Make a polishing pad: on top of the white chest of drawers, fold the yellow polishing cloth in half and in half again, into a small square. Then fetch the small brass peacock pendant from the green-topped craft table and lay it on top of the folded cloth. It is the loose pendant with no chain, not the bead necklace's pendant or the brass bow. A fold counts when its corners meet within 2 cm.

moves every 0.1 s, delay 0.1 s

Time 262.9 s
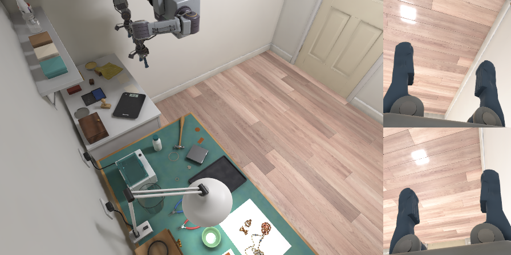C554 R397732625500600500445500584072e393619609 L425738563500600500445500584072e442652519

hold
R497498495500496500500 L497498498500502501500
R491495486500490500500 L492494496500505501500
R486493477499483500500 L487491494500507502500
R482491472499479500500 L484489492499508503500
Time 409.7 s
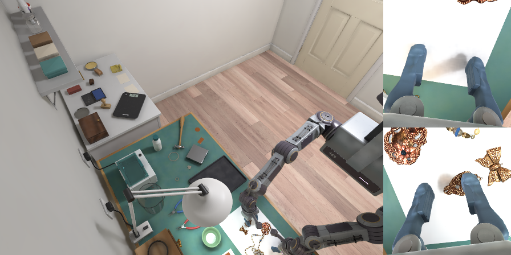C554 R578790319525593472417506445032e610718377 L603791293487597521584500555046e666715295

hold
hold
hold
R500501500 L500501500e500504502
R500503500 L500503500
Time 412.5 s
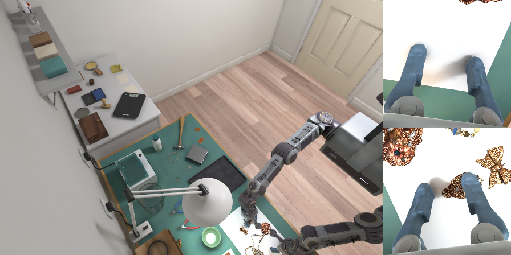C554 R577793319524593472416505445033e611721376 L603794293486597521584500555046e666717296

R520503515
R524502518
R527502519501499498500
R528502520
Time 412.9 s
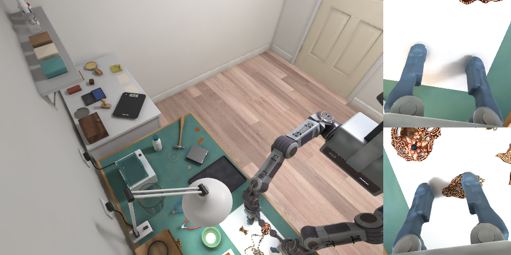C554 R582793323524593471416505445033e608712379 L603794293486597521584500555046e666717296

R528502520
R527502520501500499500
R527503520
R527503520
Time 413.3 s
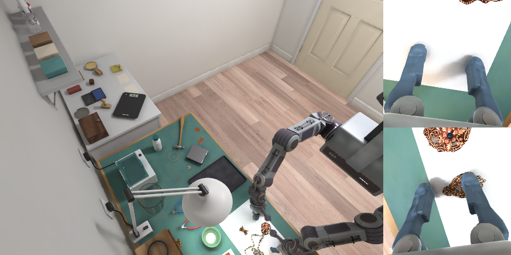C554 R590793328525593472417505445033e607703383 L603794293486597521584500555046e666717296

R527503519
R527503519
R524503517
R521503515
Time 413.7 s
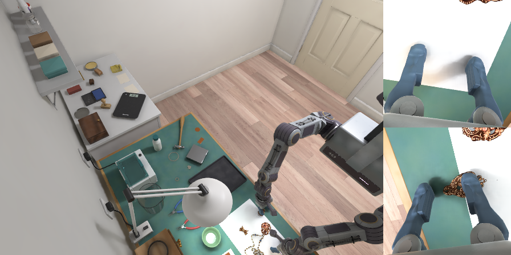C554 R598793333524593471417505445033e607697386 L603794293486597521584500555046e666717296

R515503511
hold
hold
hold
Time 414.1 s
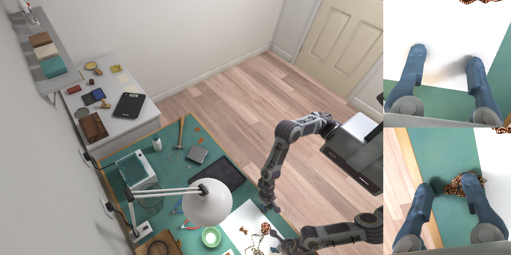C554 R602793336525593472417505445033e607694388 L603794293486597521584500555046e666717296

hold
R506503505
R510503508
R516503511e498497507
R520503514e498495508
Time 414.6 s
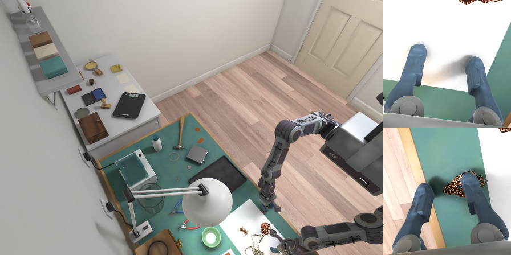C554 R603793337525593472417505445033e607694388 L603794293486597521584500555046e666717296

R522503515
R523503516
R521503515
R518502513
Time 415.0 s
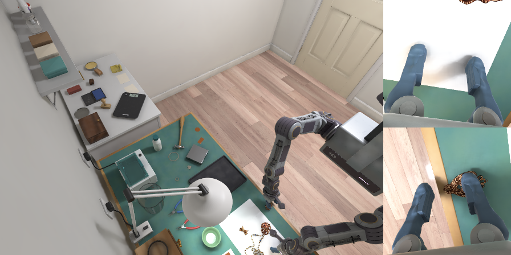C554 R609793341525593472417505445033e607691391 L603794293486597521584500555046e666717296

R512502509
hold
hold
hold
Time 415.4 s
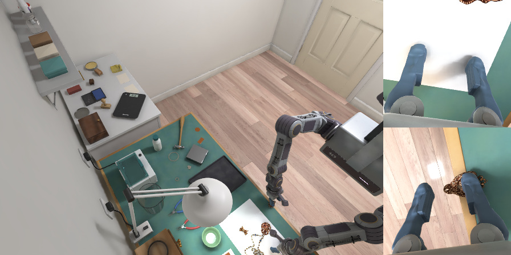C554 R613793344525593472417505445033e607690392 L603794293486597521584500555046e666717296

hold
R501499502500500503500 L501496502
R501496502500500508500 L501486502
R500496502505500513500 L502468501
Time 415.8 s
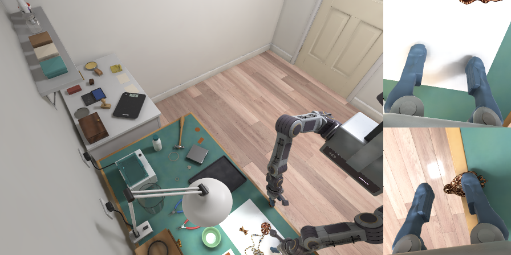C554 R614793344524593472417505445032e607690392 L603793294487597521584500555046e666717296

R498496502510500516500 L504451499498500499508
R497498502514500517500 L511442497496500497500
R497500503515501517500 L519438497493500495515
R498502503514501516500 L525438497492500494500e515451495
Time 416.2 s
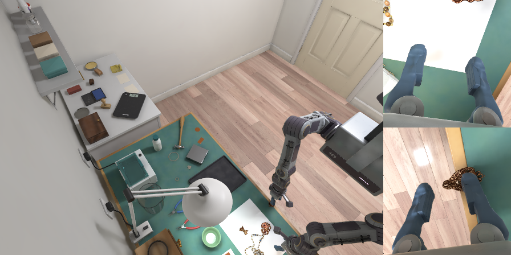C554 R613791345508598482417497445032e613685386 L605779293488597518583500555048e667707293

R498504502512501515500 L528437496490499493518
R499507501507501511500 L529438496490500492500
R500509501503500509500 L528441496490500492505
R501509501497500511500 L525449497492500493500
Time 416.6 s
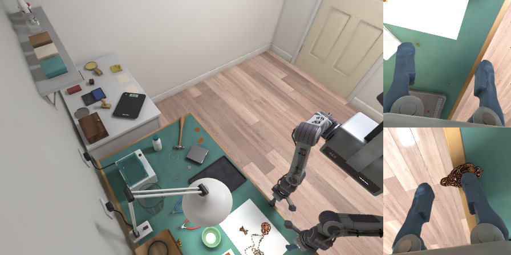C554 R613793345493600493417491445032e620683377 L613760292494599508583501556070e673692292

R501507501492500514500 L520459498493500494500
R503505502488500517500 L514474498
R503506502487500519495 L508486499
R502505502487500520500e508512485
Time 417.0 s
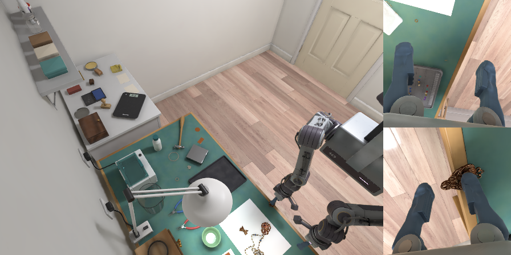C554 R613795346478597486419474447033e623684374 L619747291499600501583500556072e676682295

R500505500486500521488e504519484 L501498500
R498504498486500521500e499527485
R496504497486500521488e496535485
R496503497486499521500e497542484
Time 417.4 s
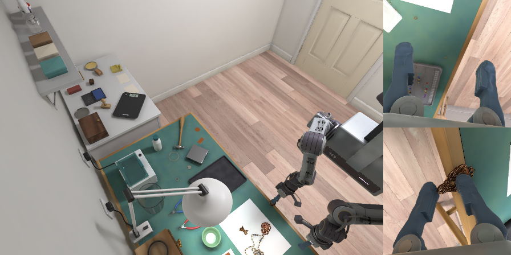C554 R613795346456586472428448453020e625688369 L619746291500600501583500556072e676681296

R495502496486499521491e499548483
R495499495487499518500e501548485
R496496494489499515494e501543489
R497494495492499510495
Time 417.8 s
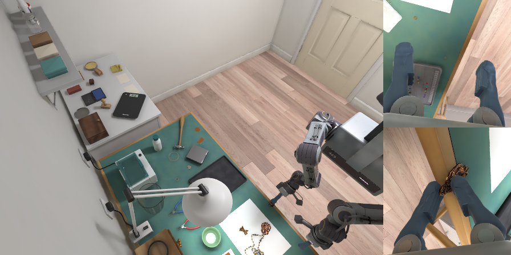C554 R611795345439569460443427462009e625702364 L619747291500600501583500556072e676681296

R497493496
R497493496
R497495498
R497497499
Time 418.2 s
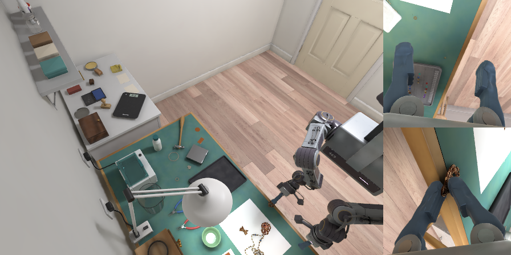C554 R610793343435562456448422466004e625707362 L619747291500600501583500556072e676681296

hold
hold
hold
R496492498
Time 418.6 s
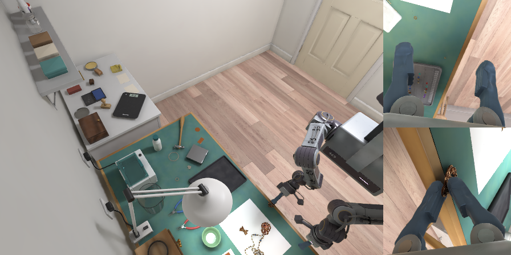C554 R610792343435562456448422466003e625706363 L620747291500600501583500556072e676681296

R492483496
R484469493
R477459494501501499500e481451534
R468453501
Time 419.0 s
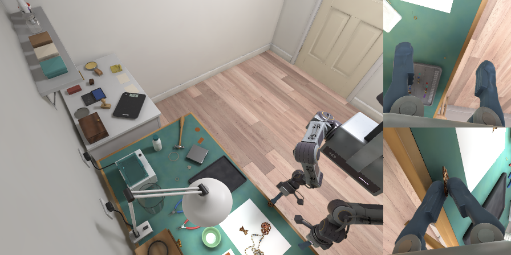C554 R607786342435562456448422466002e623701365 L620747291500600501583500556072e676681296

R462452510502500498500
R457454517502499497500
R456455521502499496500
R456456523502499496500e484467590
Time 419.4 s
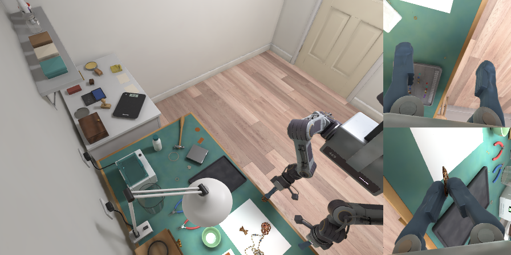C554 R595772345436565459446424464002e616684382 L619747291500600501583500555072e676681296

R456457524502499496500
R456458524
R456459523501499497500
R462464520501499497500
